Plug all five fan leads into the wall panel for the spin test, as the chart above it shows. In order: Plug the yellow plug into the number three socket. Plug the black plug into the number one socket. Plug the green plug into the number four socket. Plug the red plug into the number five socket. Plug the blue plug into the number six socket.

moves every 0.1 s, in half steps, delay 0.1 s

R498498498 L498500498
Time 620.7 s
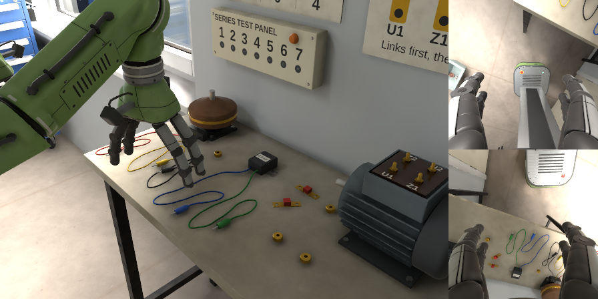C531 R471597393500600500412500547126t518426647i518574647m482574647r482426647e424561338 L386597436500600500589500453126t518574647i518426647m482426647r482574647e335553382

hold
Re502508502
L500498498
R500500498
hold
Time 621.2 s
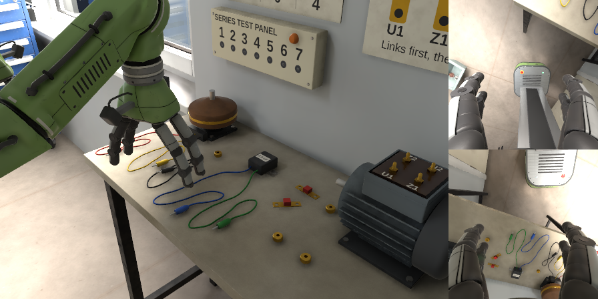C531 R470597393500600500412500547126t518426647i518574647m482574647r482426647e424562338 L386597436500600500588500453126t518574647i518426647m482426647r482574647e335553382

hold
hold
B502498498
B509492491
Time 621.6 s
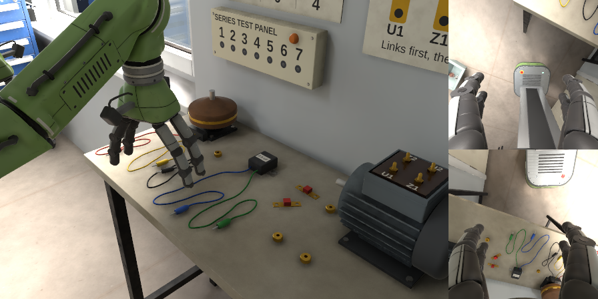C531 R470597393500600500412500547126t518426647i518574647m482574647r482426647e424562338 L386597436500600500588500453126t518574647i518426647m482426647r482574647e335553382

B518483482
B527473473
B535465466
B541459460
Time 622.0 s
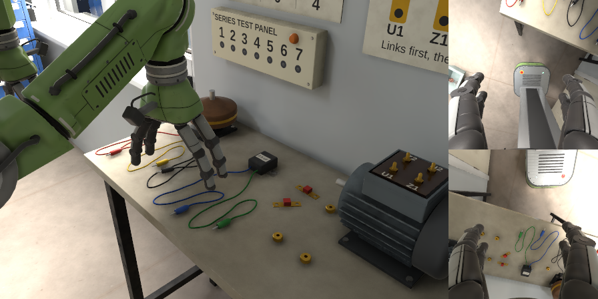C531 R483596390501600500415501552126t518426647i518574647m482574647r482426647e432562338 L402597438501600500586499448126t518574647i518426647m482426647r482574647e346553387

B544456456
B545455454
B544455455
B541458458
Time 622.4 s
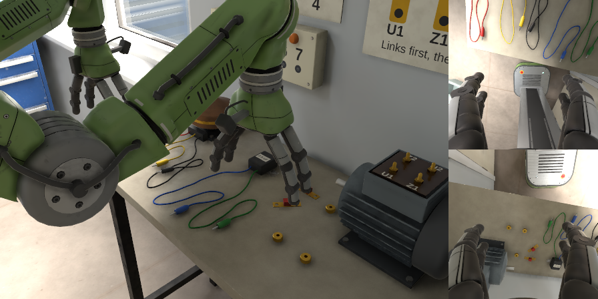C531 R516597383500600500422500563126t518426647i518574647m482574647r482426647e456562338 L442597441500600500578500437126t518574647i518426647m482426647r482574647e376553396

B536463463
B529471470
B522479478
B513488487
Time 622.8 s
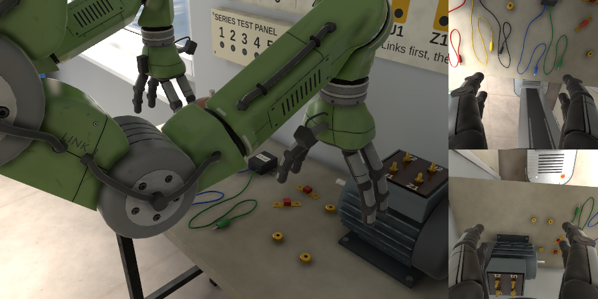C531 R540598372499600500429499570126t518426647i518574647m482574647r482426647e477562334 L472597438499600500571501430126t518574647i518426647m482426647r482574647e403553401

hold
hold
hold
hold
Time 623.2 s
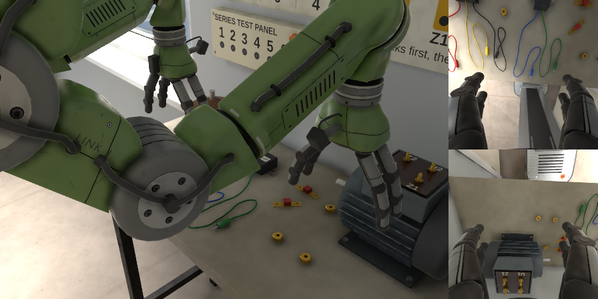C531 R541597371500600500430500571126t518426647i518574647m482574647r482426647e480561332 L474597437500600500570500429126t518574647i518426647m482426647r482574647e409553401

hold
hold
hold
hold
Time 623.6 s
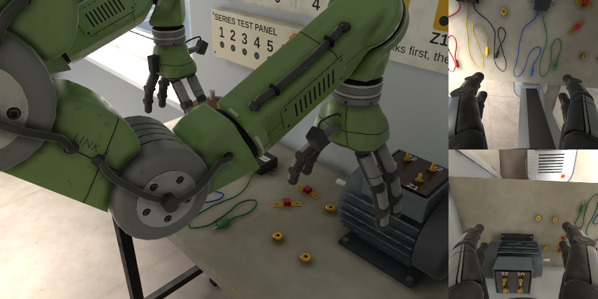C531 R542597371500600500430500571126t518426647i518574647m482574647r482426647e481562333 L475597438500600500570500429126t518574647i518426647m482426647r482574647e409553402

hold
hold
hold
hold
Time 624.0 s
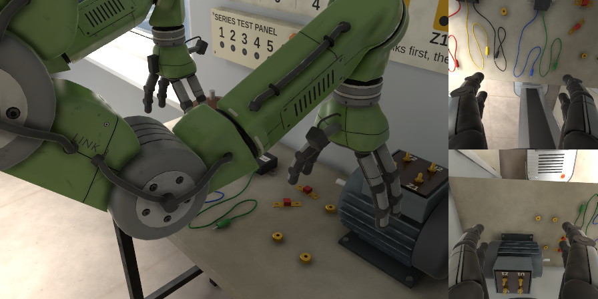C531 R542597371500600500430500571126t518426647i518574647m482574647r482426647e481562333 L475597437500600500570500429126t518574647i518426647m482426647r482574647e409553402

hold
hold
hold
hold
hold
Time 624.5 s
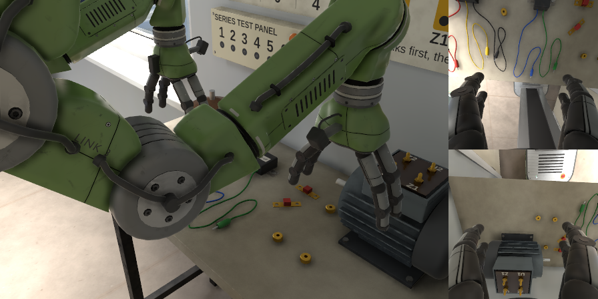C531 R542597371500600500430500571126t518426647i518574647m482574647r482426647e481562333 L475597438500600500570500429126t518574647i518426647m482426647r482574647e409553402

hold
L501504504t500498500i500502500m500502500r500498500
L499512510t500492500i500508500m500508500r500492500
L496520517500502500500t500488500i500512500m500512500r500488500
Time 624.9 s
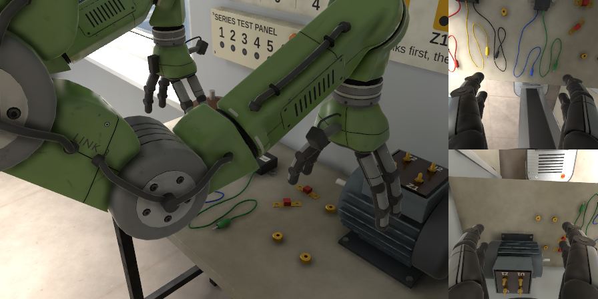C531 R542597371500600500430500571126t518426647i518574647m482574647r482426647e481562333 L475597438500600500570500429126t518574647i518426647m482426647r482574647e410553402

L491526524t500489500i500511500m500511500r500489500
L490530528500504500500t500492500i500511500m500511500r500489500
L490530530502504500500t500494500i500511500m500511500r500489500
L490528528502504498500t500495500i500511500m500511500r500489500
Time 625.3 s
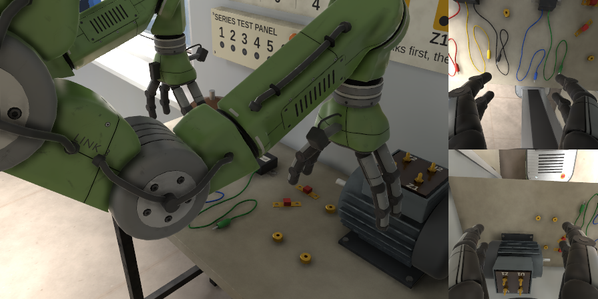C531 R542597371500600500430500571126t518426647i518574647m482574647r482426647e481562333 L474603443499600499569500428104t518560647i518440647m482440647r482560647e410556402

L488528528t500495500i500511500m500511500r500489500
L488528528502504500500t500493499i500511496m500511496r500489496
L490528530502504500500t500492499i500511492m500511492r500489492
L490528530502504500500t500491500i500512487m500512487r500488487
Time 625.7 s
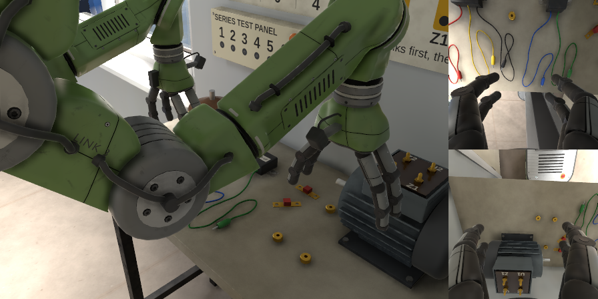C531 R542597371500600500430500571126t518426647i518574647m482574647r482426647e481562333 L472609449500600500567500426083t518553647i518454646m482454646r482546646e411558403

L488528528500504498500t500491497i500512487m500512487r500488487
L488526530500504498500t500491493i500511491m500511491r500489491
L488526530502504500500t500491490i500511496m500511496r500489496
L490526530502504500500t500489487i500510499m500510499r500490499
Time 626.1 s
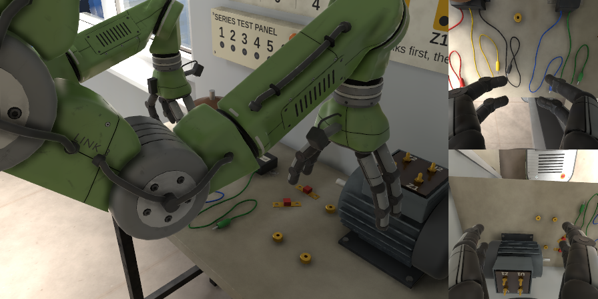C531 R542597371500600500430500571126t518426647i518574647m482574647r482426647e481562333 L470615455501600499565499424055t518541643i518470632m482470632r482530632e412560405

L490528528502504500500t500490491i500505500m500505500r500495500
L490526530502504500500t500491495i500505500m500505500r500495500
L488528530502504498500t500494499
L488528528502504498500t500495500
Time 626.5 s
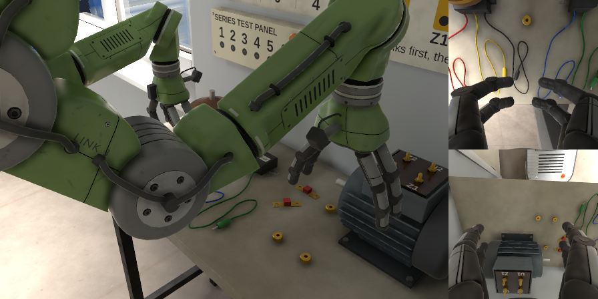C531 R542597371500600500430500571126t518426647i518574647m482574647r482426647e481562333 L468621462500600500562500422034t518528631i518478631m482478631r482522631e414562407

L490528528502504500500t500494500
L490528528502504500500t500496499i500502499m500502499r500498499
L490530526t500494497i500509496m500509496r500491496
L492530525502502498500t500500499i500501500m500501500r500499500
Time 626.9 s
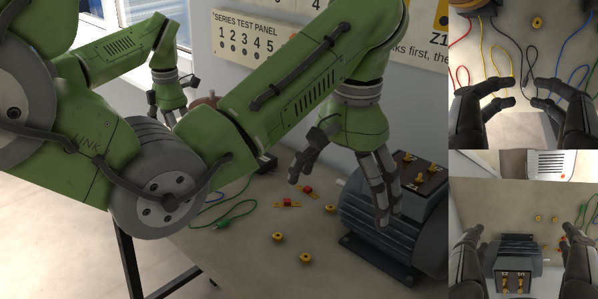C531 R542597371500600500430500571126t518426647i518574647m482574647r482426647e481562333 L466628468501600501560500420025t518522631i518481631m482481631r482519630e415564409

L491532524502504500500t500496499i500505498m500505498r500495498
L491534520t500500501i500496502m500496502r500504502
L492534515500502500500
L495530509500502498500t500501501i500496502m500496502r500504502
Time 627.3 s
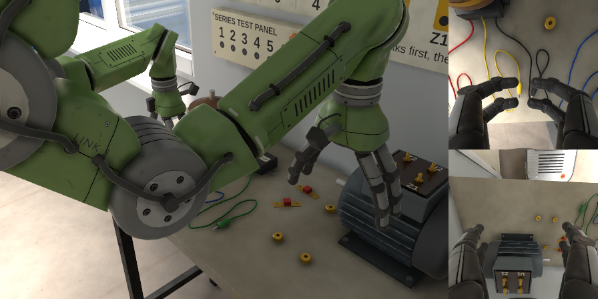C531 R542597371500600500430500571126t518426647i518574647m482574647r482426647e481562333 L464636474501600501558500419018t518518630i518484629m482484629r482516629e417566413

L497524505
L498516502
L498510500
hold
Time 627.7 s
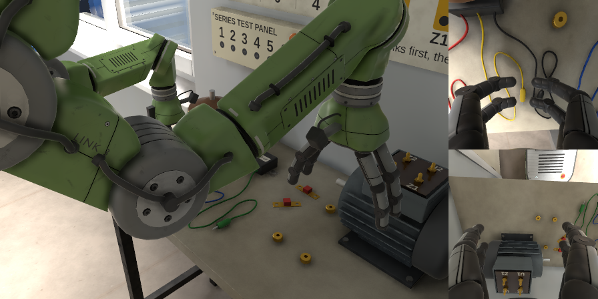C531 R542597371500600500430500571126t518426647i518574647m482574647r482426647e481562333 L464641475502600500558499418022t518519630i518482631m482482631r482518631e418567414

hold
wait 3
L499498496
hold
L498498498
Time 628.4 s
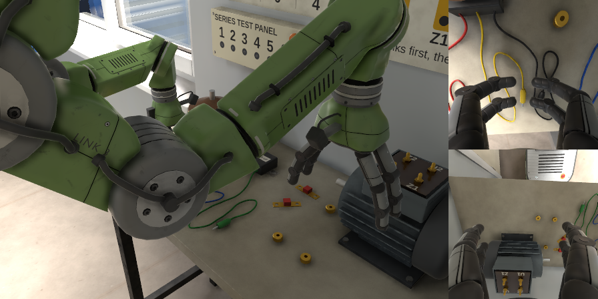C531 R542597371500600500430500571126t518426647i518574647m482574647r482426647e481562333 L464641475502600501558500418022t518519630i518482631m482482631r482518631e417567413

hold
hold
L493508495495500497500t500499500
L487514492493500493500
L484518490491500493500
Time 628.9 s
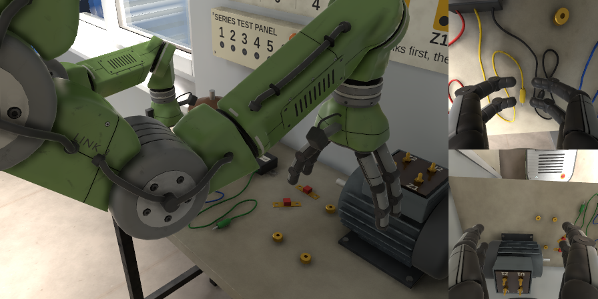C531 R542597371500600500430500571126t518426647i518574647m482574647r482426647e481562333 L463642475503600499558497418022t518519630i518482631m482482631r482518631e417567413

L485520492491502493500
L489526496493502495500
L496532499
L500528498
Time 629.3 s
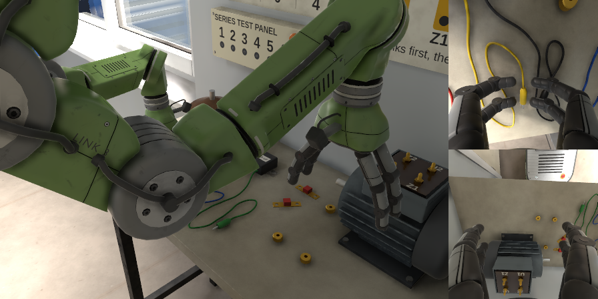C531 R542597371500600500430500571126t518426647i518574647m482574647r482426647e481562333 L461648473507599493557490418021t518518630i518482631m482482631r482518631e416569414

L500518498
L497518496
hold
hold
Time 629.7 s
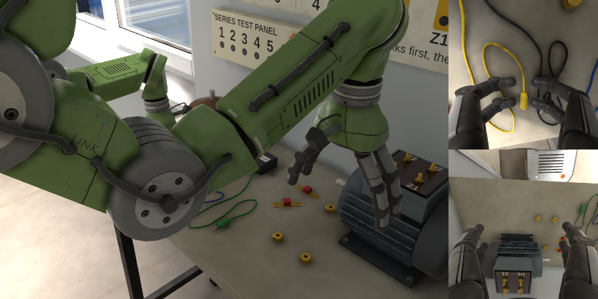C531 R542597370500600500430500571126t518426647i518574647m482574647r482426647e481562333 L461649474508599492556489418021t518518630i518482631m482482630r482519629e417569415

Lr500499502
hold
L497514496t500497500i500503500m500502501
L500510498t500495500i500505500m500504501r500497501
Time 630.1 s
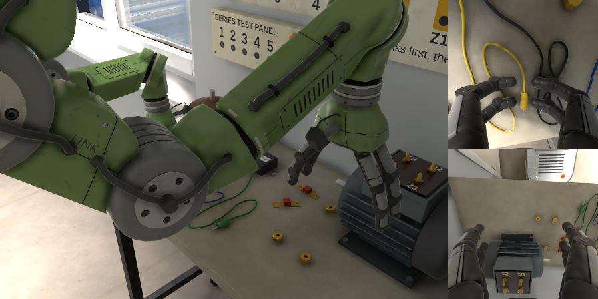C531 R542597371500600500430500571126t518426647i518574647m482574647r482426647e481562333 L461649474508599492556489418021t518518630i518482631m482482630r482519630e417569415

L504506499
Lt500497500i500505500m500505500r500496501
L502506498t500497500i500505500m500505500r500496501
Li500505500m500505500
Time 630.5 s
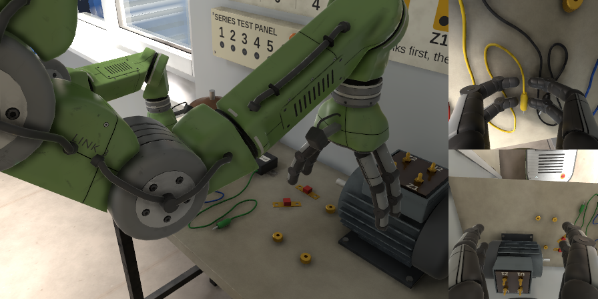C531 R542597371500600500430500571126t518426647i518574647m482574647r482426647e481562333 L462649474508599492556489418010t518513630i518487631m482486631r482515630e417569415

Lt500497500i500505500m500505500r500496501
Lt500497500i500505500m500501500r500501501
Lt500496500i500505500r500502501
Lt500496500i500505500m500500499
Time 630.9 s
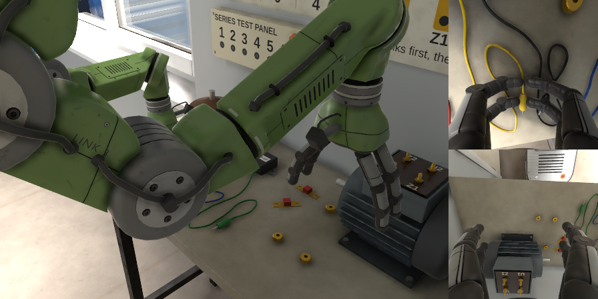C531 R542597371500600500430500571126t518426647i518574647m482574647r482426647e481562333 L462649474508599493556490418001t518510631i518493631m482488631r482513630e417569415

Lt500496500i500505500
Lt500496500i500506500
Lt500495499
Lt500497497i500506496m500504498r500497499
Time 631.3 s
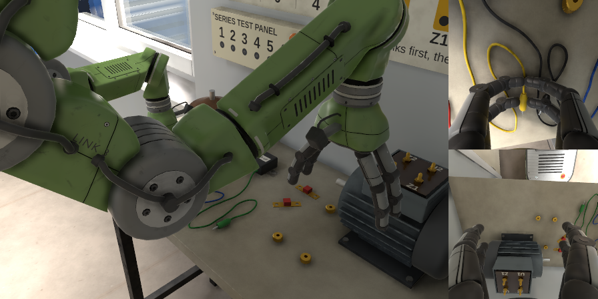C531 R542597371500600500430500571126t518426647i518574647m482574647r482426647e481562333 L462649474508599493556490418000t518508632i518495633m482488631r482514630e417569415

Lt500491493i500514490m500512494r500489495
Lt500486489i500520484m500519489r500482490
Lt500485488i500522482m500520487r500481489
hold
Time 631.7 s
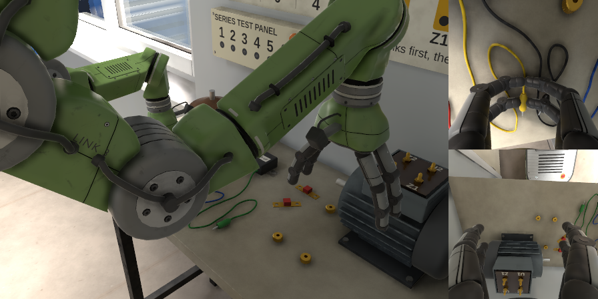C531 R542597371500600500430500571126t518426647i518574647m482574647r482426647e481562333 L462649474508599493556489418000t518507632i518496632m482489630r482512629e417569415

hold
hold
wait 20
L499502496502500502500
L500498498505500503500
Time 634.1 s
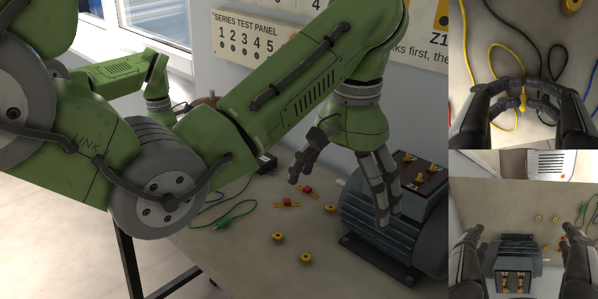C531 R542597371500600500430500571126t518426647i518574647m482574647r482426647e481562333 L462649474508599492556489418000t518507632i518496632m482489630r482512629e417569415

L505496503509498507500
L509498509511498508500
L510498511511500508500
L507498509509500505500t500485489i500522483m500519488
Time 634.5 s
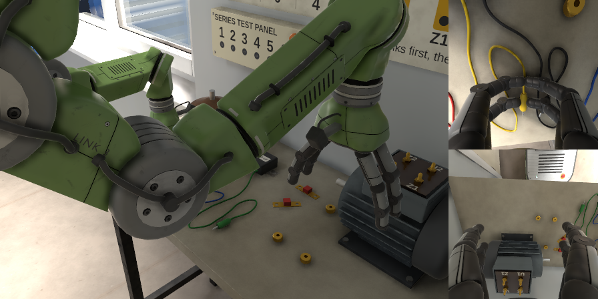C531 R542597371500600500430500571126t518426647i518574647m482574647r482426647e481562333 L463648475504600497557495418000t518507632i518496632m482490630r482513630e418569415

L503500506505500503500t500491492i500514488m500513492r500486492
L500502502t500502496i500499495m500502497r500497497
L500504498t500510498i500488498m500493500r500504500
L498504498t500511500i500486500m500492501r500506501
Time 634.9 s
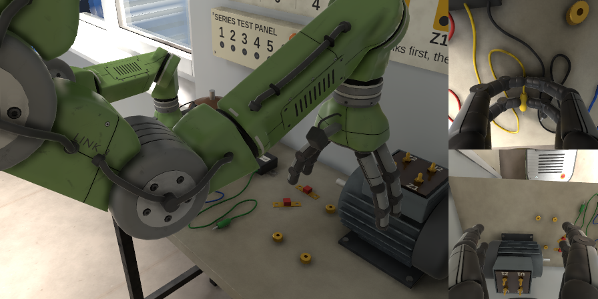C531 R542597371500600500430500571126t518426647i518574647m482574647r482426647e481562333 L464649477500600501557500418000t518508631i518495631m482490630r482513630e419569416

L498504498i500487502m500492502r500506502
Lt500503501i500494501m500496501
Lr500501500
hold
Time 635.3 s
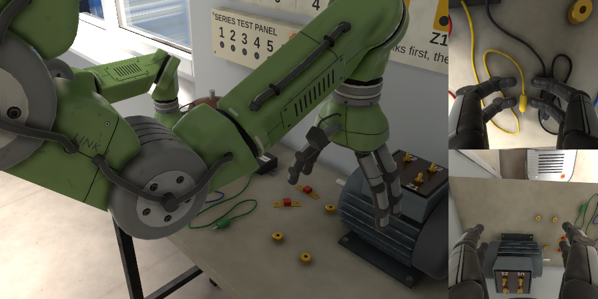C531 R542597371500600500430500571126t518426647i518574647m482574647r482426647e481562333 L464649477500600501557500418021t518518631i518482631m482482630r482518630e419569416

hold
hold
hold
L500502500t500496500i500503500m500502500r500498500
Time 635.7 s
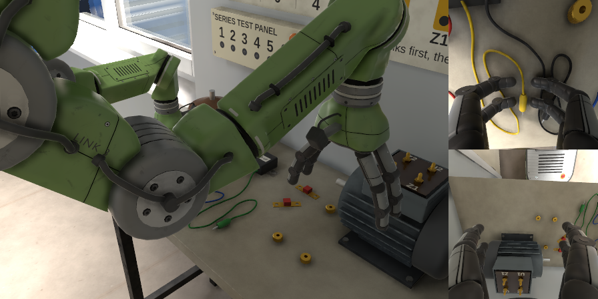C531 R542597371500600500430500571126t518426647i518574647m482574647r482426647e481562333 L464649477501600501557500418021t518518631i518482631m482482630r482518630e419569416

L500504500t500494500i500505500m500505500r500495500
hold
Li500505500m500505500r500495500
Lt500497500i500505500m500505500r500496500
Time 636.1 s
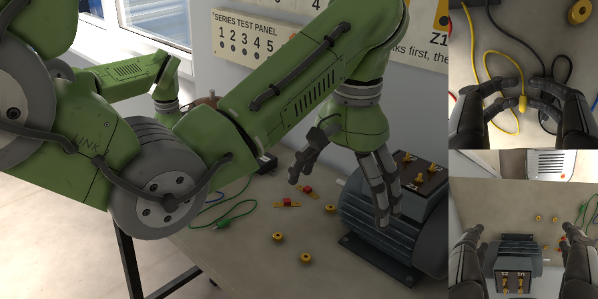C531 R542597371500600500430500571126t518426647i518574647m482574647r482426647e481562333 L464650477501600501557500418011t518513630i518486630m482486630r482514630e419569416

Li500505500r500500501
Lt500497500i500505500m500499500
Lt500497500i500505500r500501500
Lt500496500i500505500
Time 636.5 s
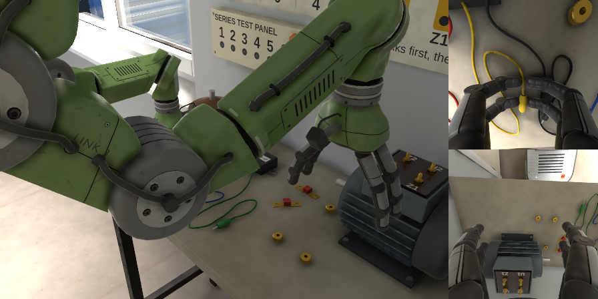C531 R542597371500600500430500571126t518426647i518574647m482574647r482426647e481562333 L464650477500600501557500418003t518510630i518491630m482487630r482513630e419569416

Li500505500
Lt500496500i500505500
Lt500496500i500505500
Lt500500499i500501499
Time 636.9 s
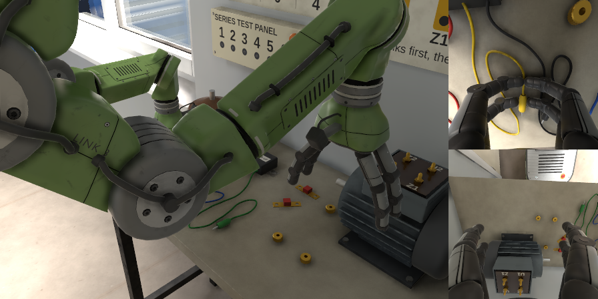C531 R542597371500600500430500571126t518426647i518574647m482574647r482426647e481562333 L464649477501600501557500418000t518508631i518493631m482486630r482514630e419569416

Lt500495496i500509494m500508496r500492496
Lt500490493i500516489m500515492r500485492
Lt500487491i500521485m500520488r500480488
Lm500518489r500482489
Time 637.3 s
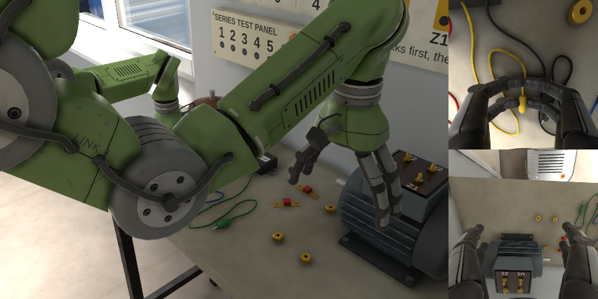C531 R542597371500600500430500571126t518426647i518574647m482574647r482426647e481562333 L464650477501600501557500418000t518507630i518495630m482488629r482511629e419569416

Li500519487
hold
hold
hold
L500490498
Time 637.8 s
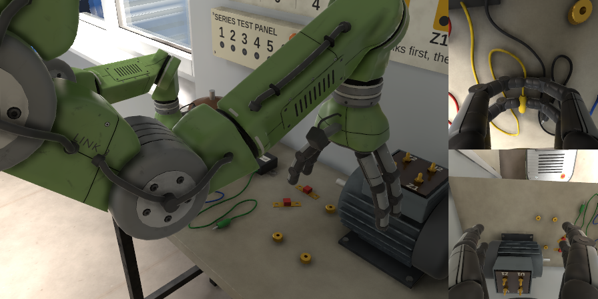C531 R542597371500600500430500571126t518426647i518574647m482574647r482426647e481562333 L464650477501600501557500418000t518507630i518495630m482489629r482511629e419569416

L500476500500496500500
L503452506500478500500
L503434510500456502500
L504422516502430502500t500487491
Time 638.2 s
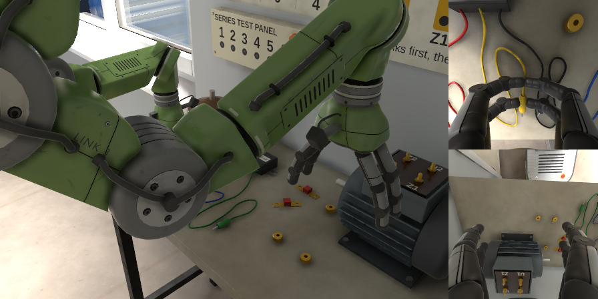C531 R542597371500600500430500571126t518426647i518574647m482574647r482426647e481562333 L464643478501600501566500425000t518507630i518495630m482489629r482511629e419568416

L505422518500410502500
L505424518500400502500
L507426517501398504500i500519486
L508432515499398504500
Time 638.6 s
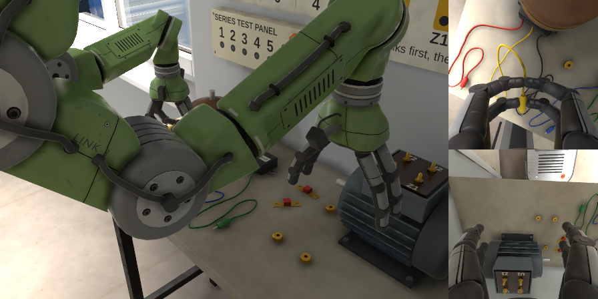C531 R542597371500600500430500571126t518426647i518574647m482574647r482426647e481562333 L465627481499600502598502480000t519507630i518495630m482489629r482511629e420565418

L512434514498398502500
L514438512498400502500
L516440512499400504500
L522444509496400503500
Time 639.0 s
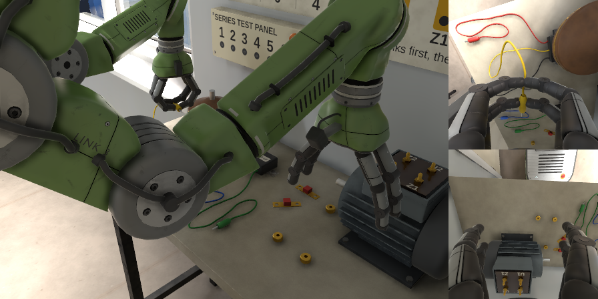C531 R542597371500600500430500571126t518426647i518574647m482574647r482426647e481562333 L468613484497600499585503552000t519507630i518495630m482489629r482511629e424562423

L525446508496400503500
L532448511496398503500
L538450513496400501500
L544454514496400501500e529472532
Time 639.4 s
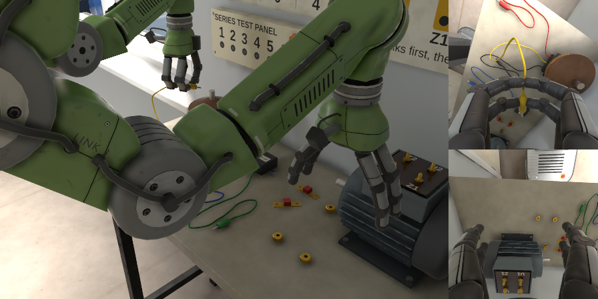C531 R542597371500600500430500571126t518426647i518574647m482574647r482426647e481562333 L474602487498600494527506596000t519506630i518495630m482489629r482511629e430558429

L549456517498400500500e531468532
L558460522498402498500e535468535
L563466527498410498500r500482489e538474537
L559472532500432498500
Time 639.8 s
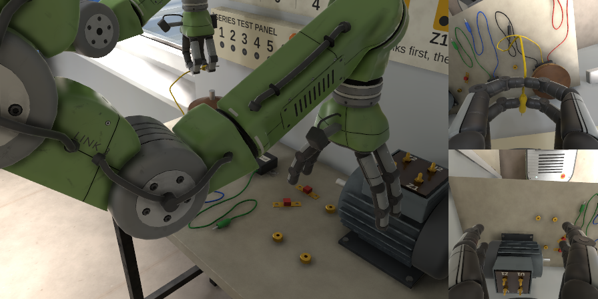C531 R542597371500600500430500571126t518426647i518574647m482574647r482426647e481562333 L486594491503600492457508590000t519506630i518495630m482489629r482511629e436552436

L551480533500456498500
L536488527500478498500
L523492517
L509496507
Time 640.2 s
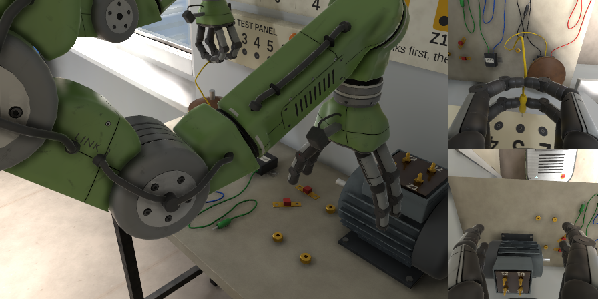C531 R542597371500600500430500571126t518426647i518574647m482574647r482426647e481562333 L496590498505600492433509574000t519506630i518495630m482489629r482511629e444547444

L500498500502500498500
hold
L498498498
hold
